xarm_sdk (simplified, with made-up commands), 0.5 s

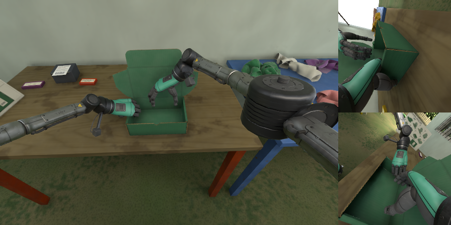R 623 -1 892, 1 0 -100, 2 100 0, 80, tips 15 -1 125, 21 94 125, 4 94 125, -12 95 121, -27 94 107. L 645 159 805, 58 -3 -81, 0 100 -4, 4, tips 11 -44 124, 21 -63 124, 5 -63 125, -12 -64 121, -27 -64 109. Base. Head -2 40. Camera 122 -3 1336, 71 -3 -71, -3 -100 0
right.set_servo_cartesian([623.1, -1.1, 892.3, -179.8, 0.8, 178.6])
right.set_gripper_position(707)
right.move_thumb(14.7, -0.8, 124.5)
right.move_index(20.8, 94.1, 125.1)
right.move_middle(3.9, 94.0, 125.1)
right.move_ring(-12.4, 94.9, 121.4)
right.move_little(-27.4, 94.1, 107.4)
left.set_servo_cartesian([644.8, 158.8, 804.9, -177.4, 35.6, -178.4])
left.set_gripper_position(34)
left.move_thumb(10.6, -44.0, 123.6)
left.move_index(20.9, -62.7, 123.9)
left.move_middle(4.7, -63.0, 124.9)
left.move_ring(-12.4, -63.7, 121.3)
left.move_little(-26.9, -64.1, 109.0)
base.move(0.0, 0.0, 0.0)
head.move(-2.0, 39.9)

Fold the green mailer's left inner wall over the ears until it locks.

right.set_servo_cartesian([618.0, -7.8, 893.1, -180.6, 1.3, 178.7])
right.set_gripper_position(706)
right.move_thumb(14.8, -0.3, 124.6)
right.move_index(20.7, 94.0, 125.1)
right.move_middle(3.8, 93.5, 125.0)
right.move_ring(-12.4, 94.5, 121.3)
right.move_little(-27.7, 95.6, 107.2)
left.set_servo_cartesian([646.1, 157.7, 803.4, -177.5, 35.6, -178.4])
left.set_gripper_position(93)
left.move_thumb(10.3, -41.3, 124.0)
left.move_index(21.1, -66.9, 123.9)
left.move_middle(4.6, -67.1, 125.0)
left.move_ring(-12.4, -67.9, 121.4)
left.move_little(-26.9, -67.3, 109.0)
